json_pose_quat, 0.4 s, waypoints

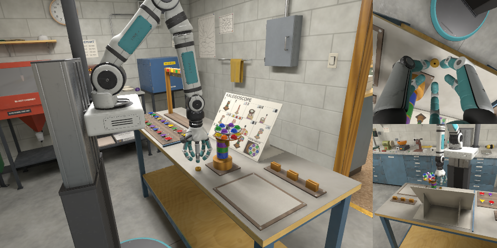R 383 -24 69, 0 0 -100, 26 96 0, 46, tips 0 -31 147, 30 -10 147, 18 25 146, -19 25 147, -29 -10 146. Base. Camera 121 -896 535, 23 92 -32, 96 -26 -6
{"arm": {"position": [0.383, -0.024, 0.069], "rotation": [0.002, -0.134, -0.991, 0.001], "gripper": 0.046, "thumb": [0.000, -0.031, 0.147], "index": [0.030, -0.010, 0.147], "middle": [0.018, 0.025, 0.146], "ring": [-0.019, 0.025, 0.147], "little": [-0.029, -0.010, 0.146]}, "base": [0.000, 0.000, 0.000]}

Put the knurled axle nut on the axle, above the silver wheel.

{"arm": {"position": [0.384, -0.024, 0.046], "rotation": [0.002, -0.138, -0.990, 0.001], "gripper": 0.040, "thumb": [0.000, -0.027, 0.146], "index": [0.025, -0.008, 0.145], "middle": [0.016, 0.022, 0.145], "ring": [-0.015, 0.021, 0.145], "little": [-0.026, -0.009, 0.145]}}
